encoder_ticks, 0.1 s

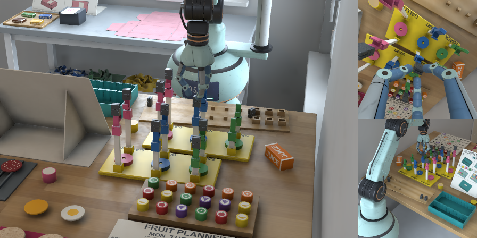R joints -8 33 71 -1 69 -81, 580 78 203, 0 0 -100, 2 100 0, 26, tips 0 -21 147, 19 11 147, -19 11 147. Torso joints 291. Base. Camera 1990 338 862, -87 -19 -46, -22 98 1
1960,2421,2859,2038,2831,1131,26,0,-21,147,19,11,147,-19,11,147,291,0,0,2048

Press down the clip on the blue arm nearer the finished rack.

1960,2417,2851,2038,2843,1131,26,0,-21,147,18,11,147,-19,11,147,291,0,0,2048
